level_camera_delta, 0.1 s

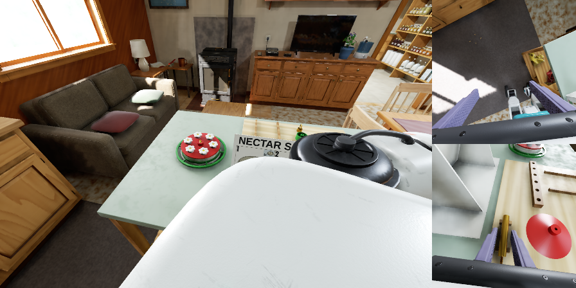R 474 495 370, -62 77 14, 22 0 98, 34. L -431 117 -56, 0 100 0, 47 0 88, 128. Base. Head -62 40. Camera 526, 0 64 77, 100 0 0

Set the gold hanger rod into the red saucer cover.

R500500500500500499466 L500500500 B500500500 E500500
